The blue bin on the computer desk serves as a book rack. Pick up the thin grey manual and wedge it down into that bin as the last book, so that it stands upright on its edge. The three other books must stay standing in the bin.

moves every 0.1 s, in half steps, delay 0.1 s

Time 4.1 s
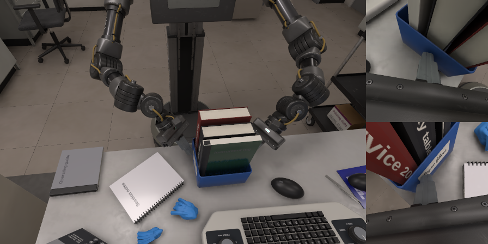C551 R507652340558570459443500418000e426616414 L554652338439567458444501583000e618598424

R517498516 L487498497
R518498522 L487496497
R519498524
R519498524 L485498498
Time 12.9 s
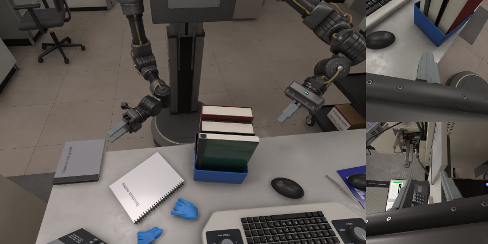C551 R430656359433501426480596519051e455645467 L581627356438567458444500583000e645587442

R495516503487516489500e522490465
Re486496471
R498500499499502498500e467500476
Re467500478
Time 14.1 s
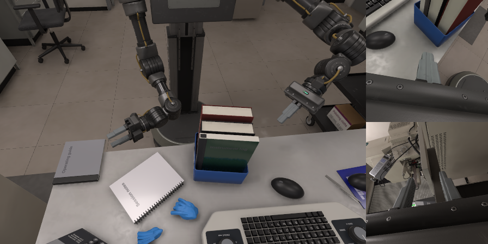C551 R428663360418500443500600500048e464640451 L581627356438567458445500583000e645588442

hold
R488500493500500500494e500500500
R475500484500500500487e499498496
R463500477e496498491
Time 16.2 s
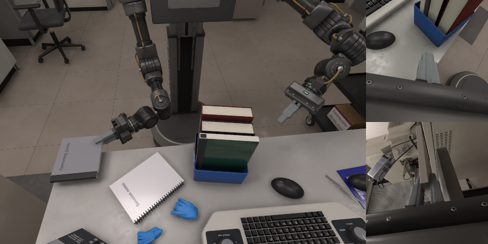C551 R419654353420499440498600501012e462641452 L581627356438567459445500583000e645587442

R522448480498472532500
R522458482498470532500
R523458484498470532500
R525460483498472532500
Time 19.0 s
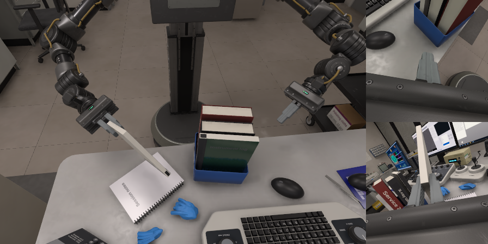C551 R456609332576495435437522426012e377600436 L581627356438567458444500583000e645587442

R532478489499470527500
R536478488499472529500
R538480488501472529500
R544480486501472529500
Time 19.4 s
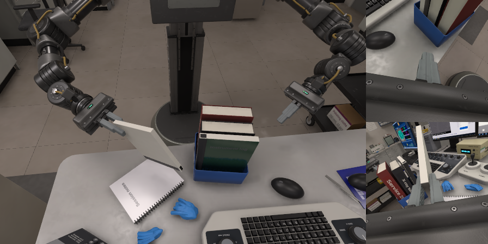C551 R463605330587512452451511414012e379589424 L581627356438567458444500583000e645587442

R548480485501472527500
R560482484503472526500
R573484481505472526500
R591488476506476521500
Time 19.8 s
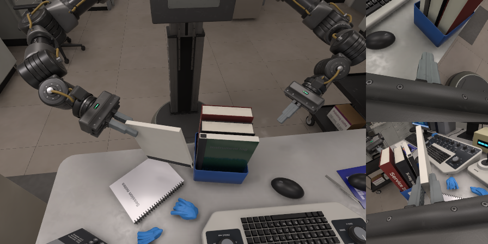C551 R472602327591531471468504405012e388576409 L581627356438567458444500583000e645587442

R605492474507482517500
R611500475507488513500
R612500477507488511500
R610506479506488509500
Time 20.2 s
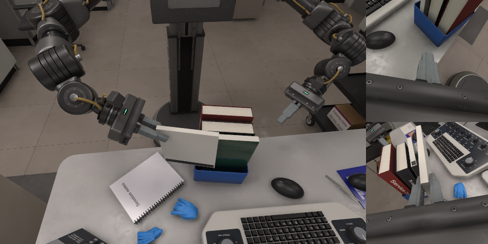C551 R493601322588545486482506402012e411564394 L581627356438567459444500583000e645587442

R607512484504488507500
R587518493503490503500
R559518503501492502500
R526512504
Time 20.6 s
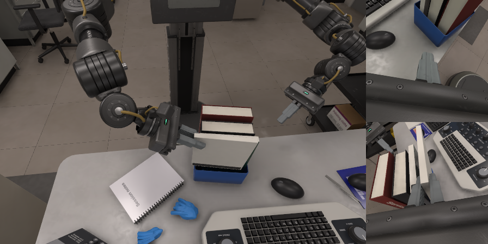C551 R514603319587550496490509401012e439558387 L581628356438567459444500583000e645587442

hold
hold
hold
hold
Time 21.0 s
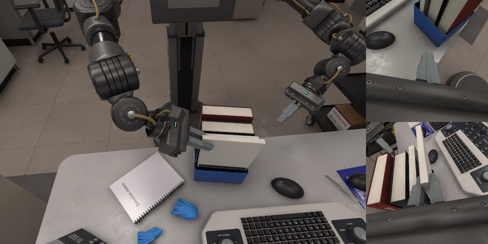C551 R517605319586550497492509401012e443558386 L581627356438567459445500583000e645587442

hold
R501506502
R499516502
R499526502499500498500
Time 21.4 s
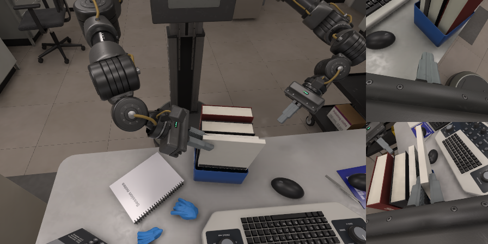C551 R517605319586550497492509401012e443559386 L581627356438567459445500583000e645587442

R501530502
R501536504499500498500
R501536504
R499536502498500499500
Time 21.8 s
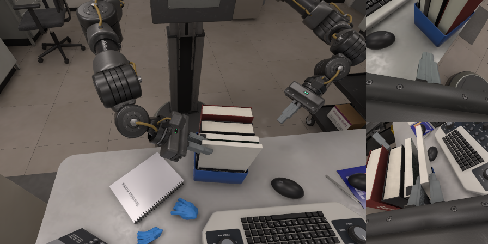C551 R518612320587550497492508401012e443563387 L581627356438567459445500583000e645587442

R499538504
R499538504498500499500
R499536504498500499500
R499532504496500499500
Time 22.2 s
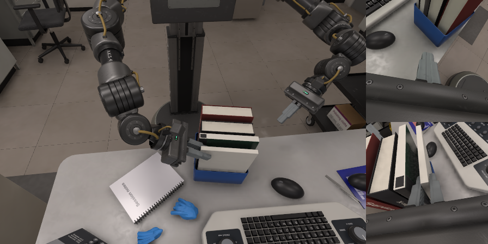C551 R518620320587550497492507401012e444567387 L581627356438567459445500583000e645587442

R501526504
R499524504
R499522502
R500516500498500499500
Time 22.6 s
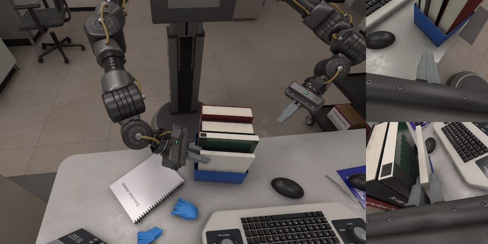C551 R517626321587550496492505400012e444571388 L581627356438567459445500583000e645587442

R501510502
hold
hold
R500500500
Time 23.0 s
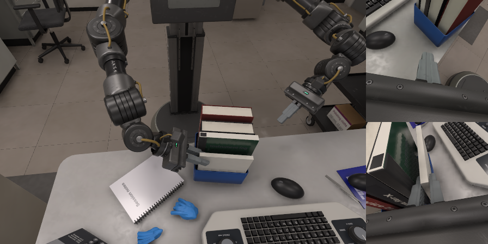C551 R518629321587549495492504400012e445573389 L581627356438567459445500583000e645587442

R500500500
hold
R500500500500500500510
R499498498500500500506
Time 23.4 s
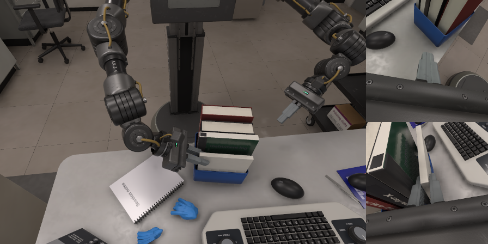C551 R517629321587549495492504400012e445573389 L581627356438567458445500583000e645587442

R493496498
R483490498
R473484499
R465478501
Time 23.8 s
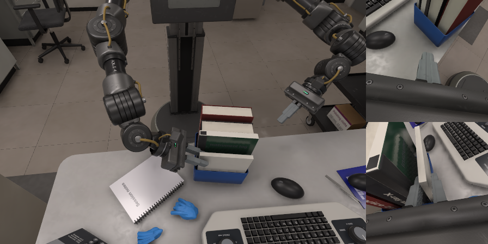C551 R516628321587550495492504400018e444572388 L581627356438567459445500583000e645587442

R457476503501500502507
R454472506501500504500
R448468514501498510532
R438462525500498516500
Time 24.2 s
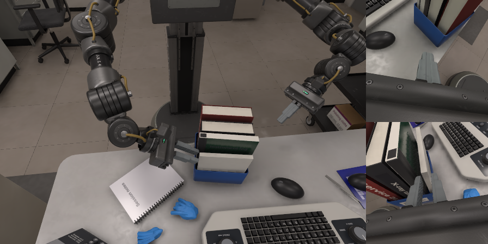C551 R508623321586551495492505400019e435569388 L581627356438567459445500583000e645587442

R428454532502498522540
R422452535503498526529
R432458531502498524526
R450470524503498518500
